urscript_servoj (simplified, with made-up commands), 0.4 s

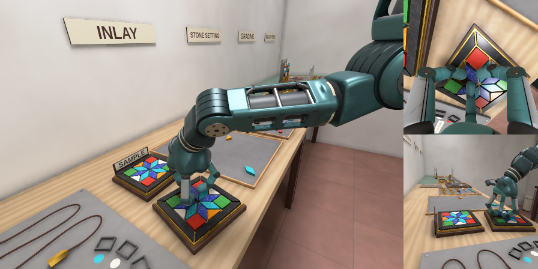R joints -53 -1 88 -33 -56 -132, 338 238 25, 7 -4 -100, -96 -26 -6, 20, tips 0 -17 136, 17 10 136, -15 9 137. Torso joints 811. Base. Camera 12 416 352, 76 -50 -41, -57 -82 -5
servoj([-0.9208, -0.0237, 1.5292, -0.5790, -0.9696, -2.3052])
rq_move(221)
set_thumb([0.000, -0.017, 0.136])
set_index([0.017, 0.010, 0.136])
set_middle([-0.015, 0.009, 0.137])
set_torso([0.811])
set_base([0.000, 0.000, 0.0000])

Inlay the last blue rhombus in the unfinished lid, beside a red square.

servoj([-0.8626, -0.0054, 1.5269, -0.4592, -0.9767, -2.3954])
rq_move(247)
set_thumb([0.000, -0.015, 0.135])
set_index([0.008, 0.005, 0.130])
set_middle([-0.010, 0.009, 0.135])
set_base([0.000, 0.000, -0.0001])
